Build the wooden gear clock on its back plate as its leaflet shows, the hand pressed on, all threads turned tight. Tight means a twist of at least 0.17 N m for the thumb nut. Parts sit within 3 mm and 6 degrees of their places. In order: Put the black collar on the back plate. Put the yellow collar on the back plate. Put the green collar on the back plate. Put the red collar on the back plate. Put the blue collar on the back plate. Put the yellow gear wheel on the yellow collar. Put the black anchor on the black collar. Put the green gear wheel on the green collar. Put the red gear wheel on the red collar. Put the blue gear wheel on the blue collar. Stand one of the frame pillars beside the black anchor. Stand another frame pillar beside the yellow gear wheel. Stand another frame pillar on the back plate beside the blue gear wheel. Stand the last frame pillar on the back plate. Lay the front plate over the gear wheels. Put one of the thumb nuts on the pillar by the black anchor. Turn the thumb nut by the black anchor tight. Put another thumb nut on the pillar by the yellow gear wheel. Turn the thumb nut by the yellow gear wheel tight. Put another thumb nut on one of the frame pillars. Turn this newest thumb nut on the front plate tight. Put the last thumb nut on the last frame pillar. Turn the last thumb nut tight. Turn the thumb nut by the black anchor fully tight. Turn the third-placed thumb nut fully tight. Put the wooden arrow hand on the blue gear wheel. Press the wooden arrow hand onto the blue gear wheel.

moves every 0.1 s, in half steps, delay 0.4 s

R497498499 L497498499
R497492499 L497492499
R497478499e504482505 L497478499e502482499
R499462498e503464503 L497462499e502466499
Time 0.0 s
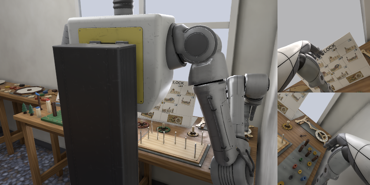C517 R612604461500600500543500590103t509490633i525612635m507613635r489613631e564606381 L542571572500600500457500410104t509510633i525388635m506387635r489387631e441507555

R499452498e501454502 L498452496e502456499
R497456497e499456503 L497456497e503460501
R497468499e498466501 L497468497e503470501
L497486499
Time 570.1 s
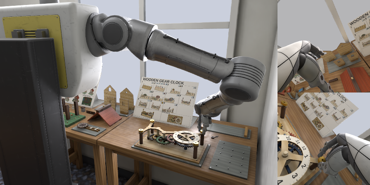C517 R578630496499600506500494600009t517538633i530564635m502562634r489547560e569538392 L427561593500600500467500406104t509510633i525388635m506387635r489387631e331493550

R499498498i500501500m500502500
Rt500499500i500503500m500504500
Rt499494500i500507500m500508500r500499503
Rt498491500i497510499m502509500r500497507
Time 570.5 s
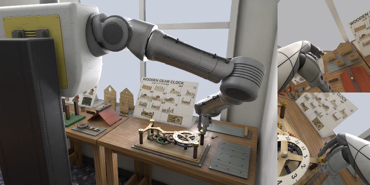C517 R578630496499600506501494600014t516534634i530566635m503565635r489547560e569538392 L427561593500600500467500406104t509510633i525388635m507387635r489387631e331493550

Rt499493501i496507500m503506501r500497507
Ri496503501r500498507
Rt500500501i498499501
Rm501500500r500500503
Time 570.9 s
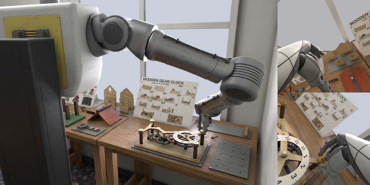C517 R579630496499600506501494600026t515530633i530573635m504572635r489546563e569538392 L427561593500600500467500406104t509510633i525388635m506387635r489387631e331493550

hold
Rr500500501
hold
hold
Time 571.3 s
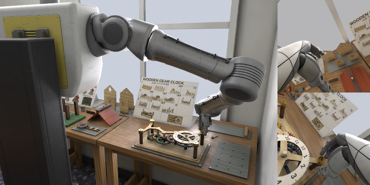C517 R579630496499600506501494600032t515527634i526575636m507575636r489544571e569538392 L427561593500600500467500406104t509510633i525388635m506387635r489387631e331493550

R497480499t501504500i500495500m500496500
R497464499t501506500i500494500m500494500
R497452499
R497454499t501511497i499494498m500495498r500500499
R496470500t500501500i500499500m500499500r500500501
R497486499
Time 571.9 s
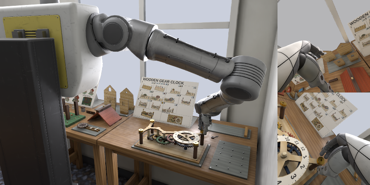C517 R579625496500600506501494600023t515531634i526570636m507571636r489544571e569535392 L427561593500600500467500406104t509510633i525388635m506387635r489387631e331493550

Rr500500501
hold
R497498499
Rt499495501i499507501m500496497
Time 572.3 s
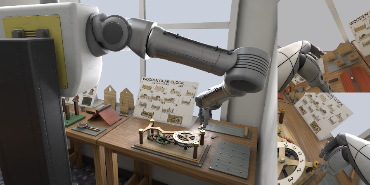C517 R578621496500600506501494600017t516534634i526568636m507569635r489544571e570531391 L427561593500600500467500406104t509510633i525388635m506387635r489387631e331493550

Rt497483502i497521503m499484484
Rt495468501i497534501m499480466
Rt494464498i493534498m500483455
Rt496473497i494524496m501494463
Ri494511497m501500480
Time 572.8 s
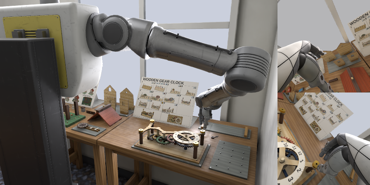C517 R578621496499600506501494600031t514523636i524582638m506558626r489544572e571531391 L427561593500600500467500406104t509510633i525388635m506387635r489387631e331493550

Rm500500492
Rt500498499m500500497
R499498503499498498500t500503500i499498500
R513500516497490499500t501507501i500494501
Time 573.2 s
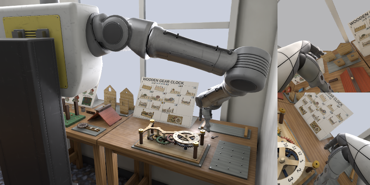C517 R578621496499600506501494600072t509491633i517611635m507547583r489544572e571531391 L427561593500600500467500406104t509510633i525388635m506387635r489387631e331493550

R530502531496482500500t502510501i500492501
R549500545493476499500t502510500i500490500e534448596
R556500550492472497500t502511500i500490500e521482591
R561500559493466499500t502510496i500490497e505532589
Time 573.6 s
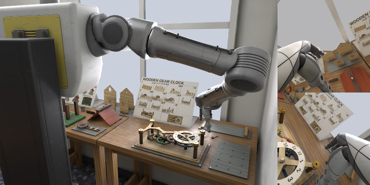C517 R579621498500600506498494600068t509494633i516609635m507547580r489544572e572529394 L427561592500600500467500406104t509510633i525388635m506387635r489387631e331493550

R568502569494458500500t502510493i500490494
R569500573498456501500t503510490i500489491
R564502571500460500500t502510492i500490491
R550510553499468498500t502510495i500490494
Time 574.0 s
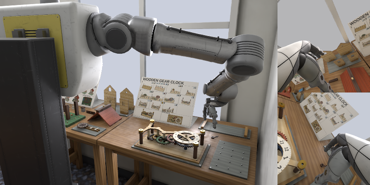C517 R593622510500600500475500597045t512509632i516594634m507547580r489544572e576526412 L427561593500600500467500406104t509510633i525388635m506387635r489387631e331493550

R529520533499480498500t502509498i501490497
R514522512498490496500i501490499
Ri501490500
R500500496499500498500t501502500i501495500
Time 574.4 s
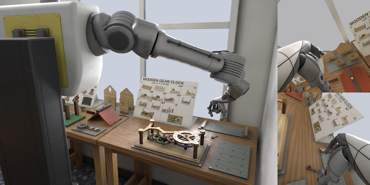C517 R605624522499600501453499588028t515520623i516582624m507547580r489544572e572539437 L427561593500600500467500406104t509510633i525388635m506387635r489387631e331493550

Rt501503500i501495500
Rt501505500i501496500
Rt501505500i500497500
Rt501505500
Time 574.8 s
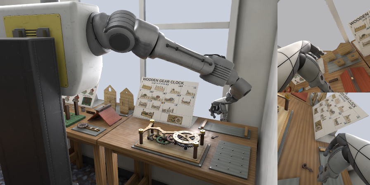C517 R607627524500600500449500586017t516526622i518571624m507547580r489544572e569541445 L427561593500600500467500406104t509510633i525388635m506387635r489387631e331493550

R497504497t500501500i500499500e499508507 L497508497e503514503
R496520495t500505499i501494498m500500499r500500499e499524507 L497522497e503530503
R497538497t500501500i500499500m501500500e496540510 L497540497e503544503
R497550499t500503499i500497499m500500499e494550516 L497550499e505550502
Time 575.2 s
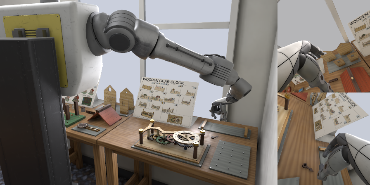C517 R607627524500600500449500586009t517532622i518568624m507547580r489544572e569541445 L427561593500600500467500406104t509510633i525388635m506387635r489387631e331493550

R497552499t500501500i499503501m500500501e494554516 L498554501e505554502
R496548500r500500501e495552513 L497550499e503552503
R497542497e497548508 L497542497e503548501
R497530497e501540502 L497530497e503540501
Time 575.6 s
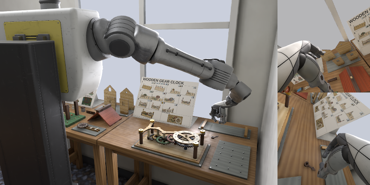C517 R607634524500600500449500586006t517534622i519565623m507547580r489544571e569548445 L427568592500600500467500406104t509510633i525388635m507387635r489387631e331500550

Re501524502 L497516499
L497502499
hold
hold
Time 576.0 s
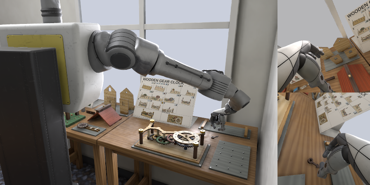C517 R607644524500600500449500586006t517535622i518567624m507547581r489544572e569558445 L427578593500600500467500406104t509510633i525388635m506387635r489387631e331510550

hold
R493516499499504498500
R490530496499506498500
R487536495500506500500
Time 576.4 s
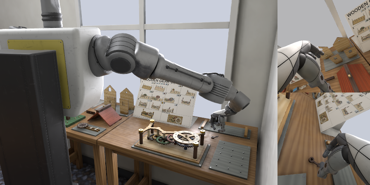C517 R607644524500600500449500586006t517535622i518567624m507547581r489544572e569559445 L427578593500600500467500406104t509510633i525388635m507387635r489387631e331510550

R490526498502506499500
R491520499
R495514498
R497512497
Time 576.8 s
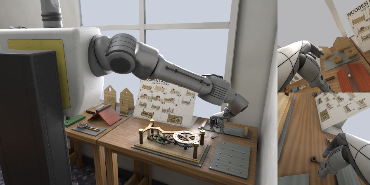C517 R605650523500600500452500588006t517535622i518567624m507547581r489544572e568561445 L427578593500600500467500406104t509510633i525388635m506387635r489387631e331510550

R497510499
R496504500
hold
hold
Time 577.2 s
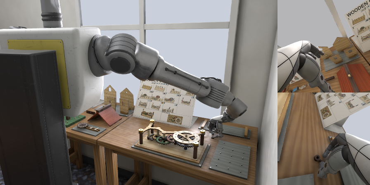C517 R605653523500600500453500588006t517535622i518567624m507547581r489544572e566564446 L427578593500600500467500406104t509510633i525388635m507387635r489387631e331510550

Rt500501500i500499500
Rt501504500i501495500
hold
Rt501504500i501495500
Rt501504500i500495500
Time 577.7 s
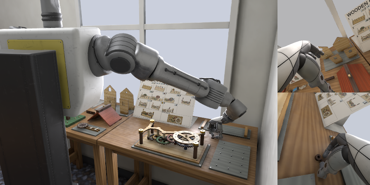C517 R605654523500600500453500588005t517535622i518566624m507547581r489544572e566564446 L427578593500600500467500406104t509510633i525388635m506387635r489387631e331511550

Rt501504500i500495500
Rt501504500i500495500
Rt501504500i501496500
Rt500501500i500499500
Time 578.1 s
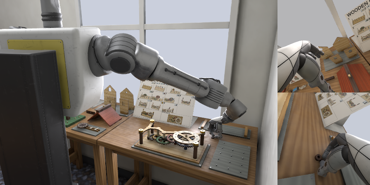C517 R605654524500600500453500588000t518540622i519560624m507547580r489544572e566564446 L427578593500600500467500406104t509510633i525388635m506387635r489387631e331511550

Rt500503499i500497498m500500498r500500498
Rt500504498i500496497m500500496r500500497
R497492497t500505498i501495497r500500497
R497484497m500500497r500500497
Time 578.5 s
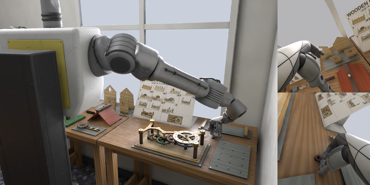C517 R605654523500600500453500588000t518542622i520558624m507547580r489544572e566564446 L427578593500600500467500406104t509510633i525388635m506387635r489387631e331511550

R497476499m500500497r500500497
R497474499m500500497r500500497
R497472499
R497472497m500500497r500501497
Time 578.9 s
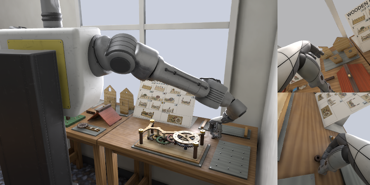C517 R605653523500600500453500588000t518542622i519558624m507547577r489544568e567563445 L427578593500600500467500406104t509510633i525388635m506387635r489387631e331511550

R495480498
R497490499i501495498m500500497r500501497
hold
Rm500501498r500501498
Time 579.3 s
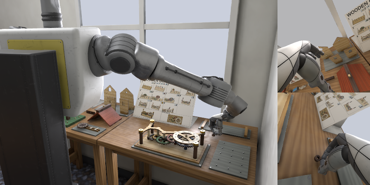C517 R605648523500600500453500588000t518542622i519558624m507547573r489544565e569561442 L427578593500600500467500406104t509510633i525388635m506387635r489387631e331510550

R497494497
R497486497e500486511 L497490497e503492503
R497470497e498472512 L497472497e503476503
R497454499e497458514 L497454499e503458503
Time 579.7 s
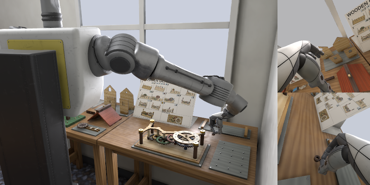C517 R605648524500600500453500588000t518542622i520557624m507548570r489545562e569561442 L427578593500600500467500406104t509510633i525388635m506387635r489387631e331511550

R497444497e499452509 L497446497e505452502
R497440499e500448506 L497442497e503450501
R496442500e500452504 L497444499e503452501
R496452500e498458510 L497454499e505456502
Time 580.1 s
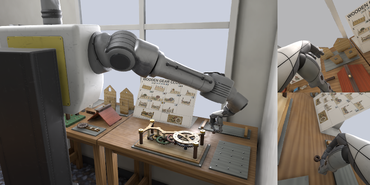C517 R605643523500600500453500588000t518542622i520557624m507548570r489546561e569555441 L427573593500600500467500406104t509510633i525388635m506387635r489387631e331506550

R497466497e492468518 L497468499e506466504
Re494484518
hold
R497500499
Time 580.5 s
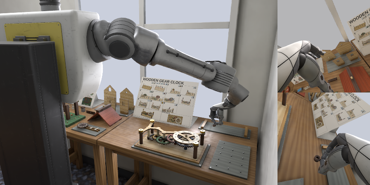C517 R605631523500600500453500588000t518542622i520557624m507548570r489546561e570545441 L427562593500600500467500406104t509510633i525388635m506387635r489387631e331495550

hold
hold
R491474493
R482456488
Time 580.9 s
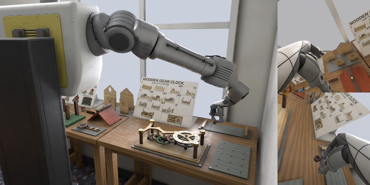C517 R605630523500600500453500588000t518542622i520557624m507548570r489546561e569542442 L427561593500600500467500406104t509510633i525388635m506387635r489387631e331493550

R462458470500502500500
R435474453500504500500
R416488440500504500500
R405494433501504502500
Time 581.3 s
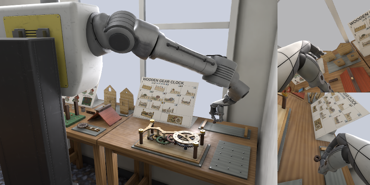C517 R604626523501600500453500588000t518542622i520557624m507548570r489546561e571540437 L427561593500600500467500406104t509510633i525388635m506387635r489387631e331493550

R400498431499504503500
R400498431497504503500e507452439
R402498432495504504500
R405498433495504504500
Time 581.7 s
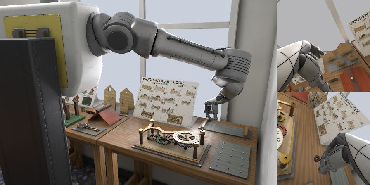C517 R589623512501600500456501590000t518542622i520557624m507548570r489546561e575531418 L427561592500600500467500406104t509510633i525388635m506387635r489387631e331493550

R414500440495504504500
R426502448
R448512463499502503500
R469520478499502503500
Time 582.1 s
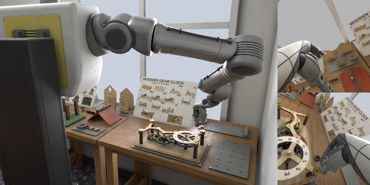C517 R567623496499600497459503591000t518542622i520557624m507548570r489546561e576521406 L427561593500600500467500406104t509510633i525388635m506387635r489387631e331493550

R486518493
R495508498
hold
hold
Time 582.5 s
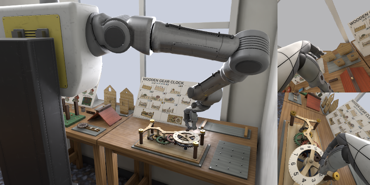C517 R559625490498600495460503592000t518542622i520557624m507548570r489546561e575522400 L427561592500600500467500406104t509510633i525388635m506387635r489387631e331493550

R498500496504500509500
R503504497505500517500
R506506500507500521500
R503506501507496521500
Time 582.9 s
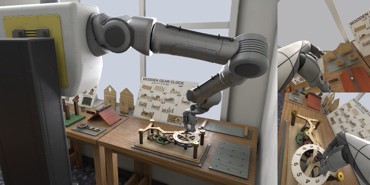C517 R558627490497600495460503592000t518542622i520557624m507548570r489546561e575522400 L427561593500600500467500406104t509510633i525388635m507387635r489387631e331493550

R498504501506488515500
R494500500503478507500
R493498503501472502500
R493500503500470500500
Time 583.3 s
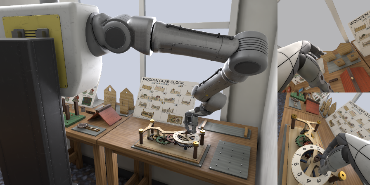C517 R559628490483598500459493591000t518542622i520557624m507548570r489546561e575523402 L427561593500600500467500406104t509510633i525388635m507387635r489387631e331493550

R495502504499470498500
R495500504499470498500
R493500503498470501500
R494500500498470501500
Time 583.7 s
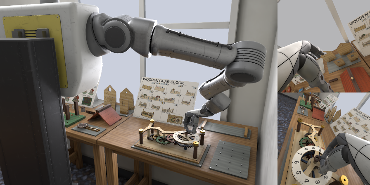C517 R558629491481598497442491581000t518542622i520557624m507548570r489546561e574529404 L427561593500600500467500406104t509510633i525388635m506387635r489387631e331493550

R493500503500470500500e499516535
R494500502500474500500
R496500502500482500500
R496498500
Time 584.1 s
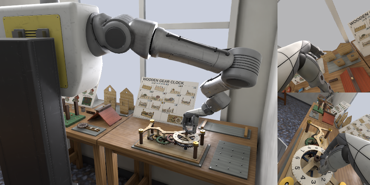C517 R557629491482598494428492569000t518542622i520557624m507548570r489546561e574533408 L427561593500600500467500406104t509510633i525388635m506387635r489387631e331493550

hold
hold
hold
hold
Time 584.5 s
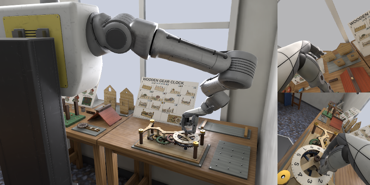C517 R557630492483598491420491559000t518542622i520557624m507548570r489546561e574535412 L427561593500600500467500406104t509510633i525388635m506387635r489387631e331493550

hold
hold
Rt501504499i500496498
Rt500501499i500499499
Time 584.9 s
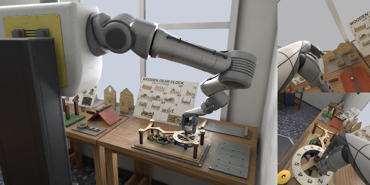C517 R557630492483598491420491559000t518542622i520557624m507548570r489546561e574535412 L427561593500600500467500406104t509510633i525388635m506387635r489387631e331493550

Rt500499500i500501500
hold
Rt500499500i500502500
Rt499496500i499505500m500500502r500499504
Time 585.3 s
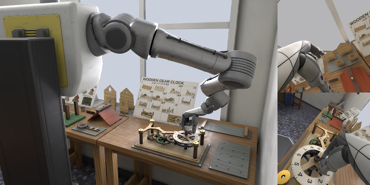C517 R557630492483598491420491559000t518542622i519557624m507548570r489546561e574535412 L427561593500600500467500406104t509510633i525388635m506387635r489387631e331493550

Rt499493500i499508500r500499506
Rt499495500i499506500m500497505r500498507
Rm500498505r500499506
Rm499500507
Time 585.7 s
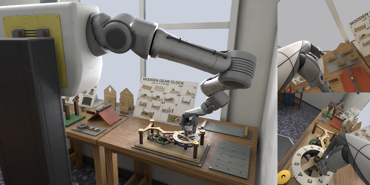C517 R557630492483598491420491559000t518540622i519561624m507548571r489545563e574535412 L427561593500600500467500406104t509510633i525388635m506387635r489387631e331493550

R499496498m500500503
R497488499m500500502r500500501
R497480497501500497500m500500502
R492478492503498492500
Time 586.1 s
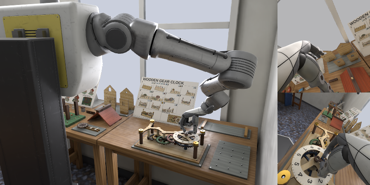C517 R557630492483598491420491559004t517536622i518566624m507546576r489544570e574535412 L427561593500600500467500406104t509510633i525388635m506387635r489387631e331493550

R489484485508498484500
R485490480512496478500m500501501
R483492479512496478500
R488496486509496485500
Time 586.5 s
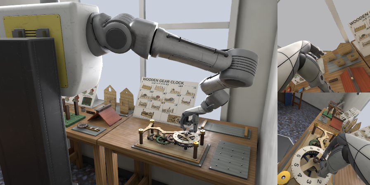C517 R557627491485599492419493559004t517536622i518566624m507546579r489544571e574532411 L427561593500600500467500406104t509510633i525388635m506387635r489387631e331493550

R493496494
hold
hold
Rt500501500i500498500
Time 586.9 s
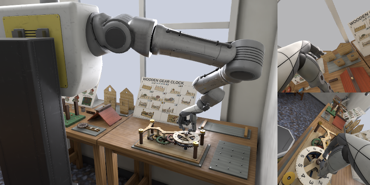C517 R555626488500600500417500556004t517536622i518566624m507547580r489544571e575526405 L427561592500600500467500406104t509510633i525388635m507387635r489387631e331493550

Rt501505500i501495500
hold
Rt501505500i501494500
Rt501505500i500495500
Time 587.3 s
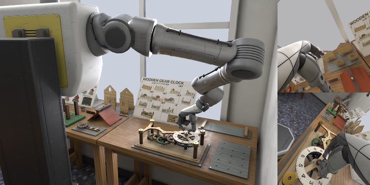C517 R555626488500600500417500556004t517536622i518566624m507547580r489544571e575525405 L427561593500600500467500406104t509510633i525388635m506387635r489387631e331493550

Rt501505500i500495499
R497500499t501505500i500496499
R499504498499500498500t501507497i502491496m500500499r500500499
R499508498t501511495i503487493m500500496r500500497
